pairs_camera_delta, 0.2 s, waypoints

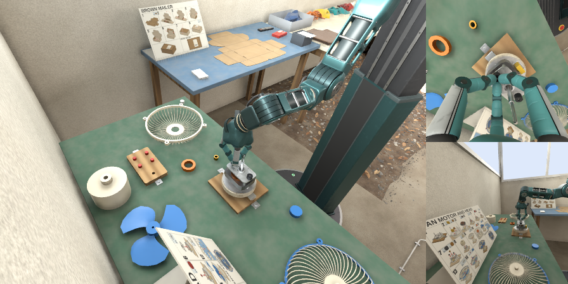R 71 58 785, -5 73 68, 83 41 -38, 5, tips 0 -10 149, 10 6 149, -9 5 150. Base. Camera 1479, 5 -72 -69

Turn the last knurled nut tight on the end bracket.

position x=-1 y=+2 z=+1 rotation rx=-0.4 ry=+10.0 rz=+9.4 grip=+26 thumb thumb_x=+0 thumb_y=+26 thumb_z=-19 index index_x=-33 index_y=-19 index_z=-31 middle middle_x=+33 middle_y=-20 middle_z=-32 | base forward=+0 left=+0 turn_left=+0.0
